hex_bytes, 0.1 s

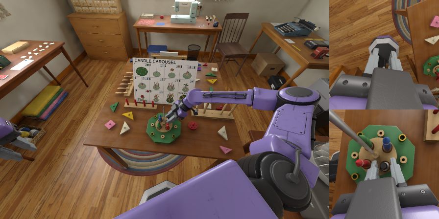R 25 586 385, -60 80 -9, -16 -1 99, 30. L -440 373 122, 0 100 0, 61 0 80, 27. Base. Camera 1422, 0 79 61, 100 0 0

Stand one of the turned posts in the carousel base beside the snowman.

8308097AB7B67AB87BAF5800800800800800800B6E800800800
